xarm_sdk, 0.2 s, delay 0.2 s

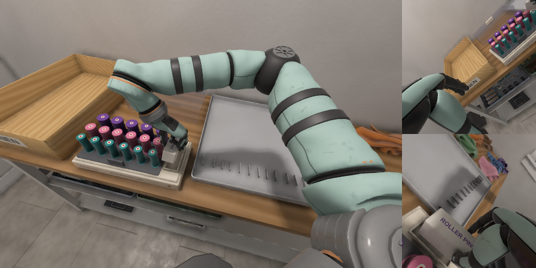R 449 -121 939, 7 12 -99, -60 -79 -14, 20, tips 13 17 105, 13 62 105, 6 38 52. L 439 432 1094, 0 0 -100, -87 50 0, 81, tips 13 10 103, 18 -89 104, 3 -90 105. Base. Head -27 37. Camera 176 -38 1299, 58 -36 -73, -44 -89 9
right.set_servo_cartesian([448.7, -120.8, 938.8, -172.0, 1.2, -37.1])
right.set_gripper_position(212)
right.move_thumb(13.0, 17.1, 104.6)
right.move_index(12.6, 61.7, 105.5)
right.move_middle(5.7, 37.8, 52.3)
left.set_servo_cartesian([438.7, 431.9, 1093.9, -179.9, 0.0, -119.8])
left.set_gripper_position(850)
left.move_thumb(12.7, 10.4, 103.3)
left.move_index(17.8, -89.0, 104.3)
left.move_middle(3.4, -89.5, 105.2)
base.move(0.0, 0.0, 0.0)
head.move(-27.0, 36.8)

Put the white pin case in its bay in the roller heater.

right.set_servo_cartesian([449.7, -123.3, 925.5, -171.7, -0.7, -37.6])
right.set_gripper_position(49)
right.move_thumb(13.3, 28.4, 102.5)
right.move_index(13.7, 50.7, 103.5)
right.move_middle(5.7, 37.8, 52.2)
left.set_servo_cartesian([438.6, 431.7, 1094.0, -179.9, 0.0, -119.8])
base.move(0.0, -0.2, 0.0)
